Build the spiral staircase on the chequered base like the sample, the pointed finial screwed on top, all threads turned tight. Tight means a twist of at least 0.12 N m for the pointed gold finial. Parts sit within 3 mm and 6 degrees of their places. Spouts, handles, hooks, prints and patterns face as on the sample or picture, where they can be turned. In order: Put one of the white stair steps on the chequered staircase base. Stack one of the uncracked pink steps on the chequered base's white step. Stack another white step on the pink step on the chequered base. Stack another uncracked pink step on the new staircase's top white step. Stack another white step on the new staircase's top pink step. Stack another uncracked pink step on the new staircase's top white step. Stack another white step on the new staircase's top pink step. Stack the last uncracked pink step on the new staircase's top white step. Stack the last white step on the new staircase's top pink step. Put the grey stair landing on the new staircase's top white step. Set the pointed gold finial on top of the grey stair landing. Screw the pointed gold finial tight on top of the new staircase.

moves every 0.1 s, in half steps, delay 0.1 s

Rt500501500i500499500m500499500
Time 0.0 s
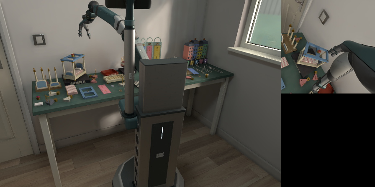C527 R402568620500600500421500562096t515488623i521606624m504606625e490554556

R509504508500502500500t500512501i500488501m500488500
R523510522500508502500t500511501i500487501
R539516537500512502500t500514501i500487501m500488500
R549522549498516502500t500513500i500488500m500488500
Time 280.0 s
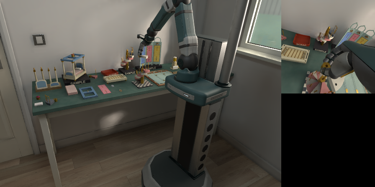C527 R506603632471596493488503599017t515531624i522561625m504563626e562501544

R528526506t502522492m500490495
R529528508501502497500
R526522507501502497500
R515512503
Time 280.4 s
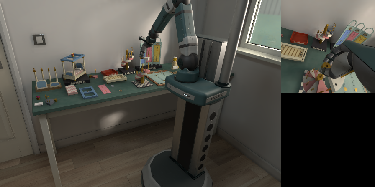C527 R511608633472596495490503599016t515531624i522561625m504563625e562502546

R506504499502500499500
hold
hold
hold
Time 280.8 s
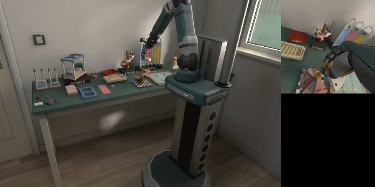C527 R513609633473596496490502600016t515531624i522561625m504563625e563502547

hold
R500502500
R499506503
R499508503
R500508500
R499510498500498500500
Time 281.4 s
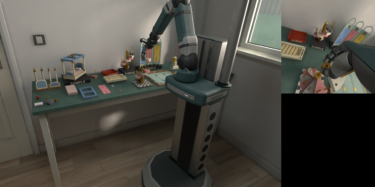C527 R512610634473596496490502600016t515531624i522561625m504563625e562502548

R500510500
R500510500
R500510500500500500500
R500510500
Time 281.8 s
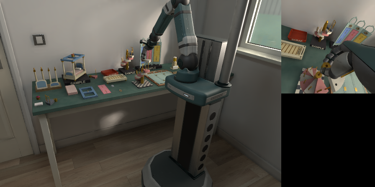C527 R512613633473596496490502599016t515531624i522561625m504563625e562503549

R500510500t503522492m501491496
R502506499
hold
R500500500
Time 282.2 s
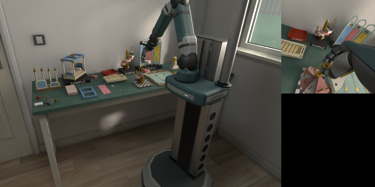C527 R512615633473596496490502599016t516531624i522561625m504563625e561503550

hold
hold
hold
R500504500
R500510500
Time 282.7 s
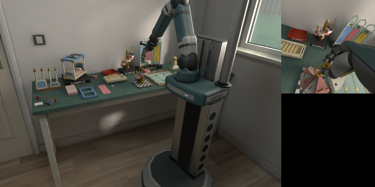C527 R512615633473596496490502599016t516531624i522561625m504563625e561504550

R500512500
R502512499
R502512499
R500512500
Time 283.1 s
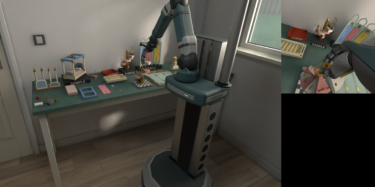C527 R513617633473596496490502599016t516531624i522561625m504563625e560504552

R500516500
R500520500
R500526500501498497500
R500528500
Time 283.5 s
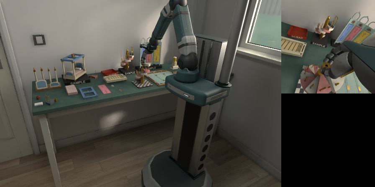C527 R513621633473596496490502599016t516531624i522561625m504563625e559506554

R500528500
R500524500
R500518500500498500500
R500514500
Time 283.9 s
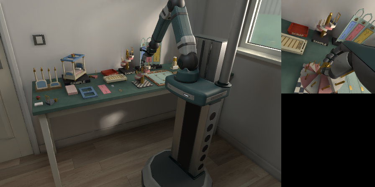C527 R513627633474597496488501599016t516531624i522561625m504563625e557508558

hold
R500502500500500500500
hold
hold
